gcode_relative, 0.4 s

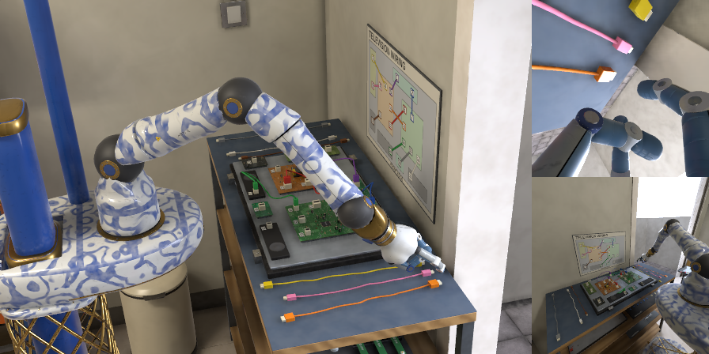R 689 -278 57, 68 3 -73, 73 3 68, 41, tips 0 29 103, 25 14 147, -25 15 147. Base. Camera 109 -1515 1053, 16 86 -49, 97 -22 -6

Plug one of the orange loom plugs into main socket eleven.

G91 G1 X0.8 Y-1.1 Z-25.6 A0.1 B0.8 C0.0 S41.1
